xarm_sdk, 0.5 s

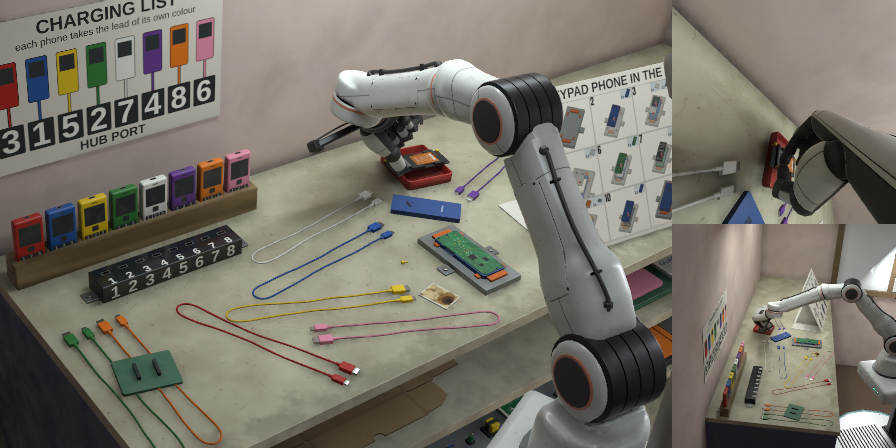R 621 -492 44, -40 -38 -83, 63 -78 5, 0, tips 25 54 155, 27 75 157, 9 62 98, -14 58 87, -31 57 78. Camera -144 1156 1139, 39 -72 -57, -85 -52 8
arm.set_servo_cartesian([620.9, -491.6, 43.8, 176.3, 33.5, 36.9])
arm.set_gripper_position(0)
arm.move_thumb(24.6, 54.4, 155.1)
arm.move_index(26.9, 74.7, 157.2)
arm.move_middle(9.2, 61.8, 97.6)
arm.move_ring(-13.8, 58.1, 86.7)
arm.move_little(-30.6, 56.7, 78.0)

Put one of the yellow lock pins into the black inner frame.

arm.set_servo_cartesian([623.2, -492.9, 41.3, 175.9, 33.6, 36.9])
arm.move_thumb(24.9, 56.6, 154.0)
arm.move_index(27.3, 72.3, 155.8)
arm.move_middle(9.2, 61.8, 97.4)
arm.move_ring(-14.0, 57.5, 87.0)
arm.move_little(-30.2, 56.7, 77.8)
